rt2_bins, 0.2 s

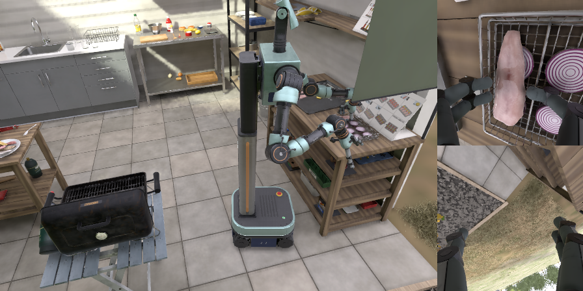R 429 -299 961, 57 0 -82, 46 83 32, 126, tips 0 -75 146, 12 74 147, -12 74 147. L 588 298 826, -9 33 -94, 26 -90 -34, 45, tips 0 31 129, 12 -31 131, -12 -32 130. Base. Camera -174 -1454 1870, -7 81 -58, 100 4 -6

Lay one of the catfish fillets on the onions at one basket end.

0 128 128 128 128 128 128 0 128 128 128 128 128 128 128 128 128 128 125 141 128 128 128 156 128 129 128 128 128 128 128 128 128 128 128 128
